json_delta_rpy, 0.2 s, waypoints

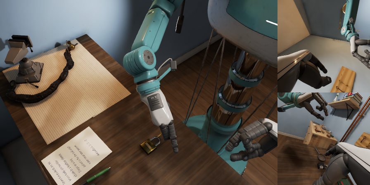R 461 34 217, -15 31 -94, 52 83 19, 72, tips 15 -12 123, 16 105 124, 6 44 74. L 449 197 345, 86 -33 -38, -15 55 -82, 5, tips 15 -32 125, 16 -61 125, 6 -44 74. Camera 743 241 808, -40 -50 -77, -78 63 0

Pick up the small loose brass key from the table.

{"right": {"position": {"x": 0.0, "y": 0.0, "z": -22.0}, "thumb": {"thumb_x": -0.1, "thumb_y": 0.3, "thumb_z": 0.1}, "index": {"index_x": 0.2, "index_y": 0.1, "index_z": 0.4}, "middle": {"middle_x": 0.0, "middle_y": 0.0, "middle_z": -0.1}}, "left": {"position": {"x": 0.0, "y": 0.0, "z": -22.0}, "thumb": {"thumb_x": 0.8, "thumb_y": -0.3, "thumb_z": 0.3}, "index": {"index_x": -0.6, "index_y": -0.5, "index_z": 0.2}, "middle": {"middle_x": 0.0, "middle_y": 0.1, "middle_z": 0.0}}}
